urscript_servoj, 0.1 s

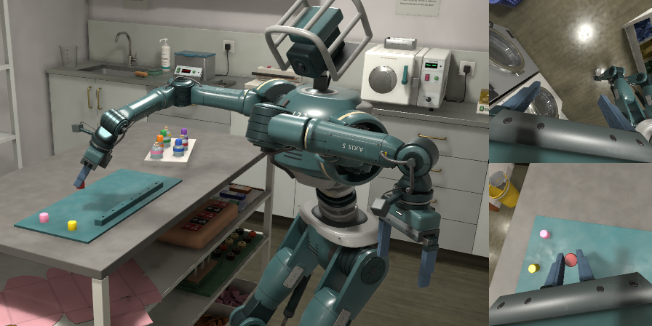R joints 96 43 -104 82 -113 68 68, 632 -301 107, 47 -19 -86, -37 -93 1, 23. L joints 109 13 79 112 70 89 53, 164 571 203, 0 0 -100, 0 -100 0, 110. Torso joints 385. Base. Camera 817 1320 706, -38 -87 -32, -92 39 4
servoj([1.6743, 0.7580, -1.8067, 1.4375, -1.9728, 1.1814, 1.1803]) # right
rq_move(203) # right
servoj([1.9101, 0.2333, 1.3806, 1.9542, 1.2249, 1.5449, 0.9267]) # left
rq_move(0) # left
set_torso([0.385])
set_base([0.000, 0.000, 0.0000])

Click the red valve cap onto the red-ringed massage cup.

servoj([1.7330, 0.8768, -1.7968, 1.5647, -1.9739, 1.2733, 1.2407]) # right
rq_move(255) # right
set_base([0.000, 0.000, -0.0001])
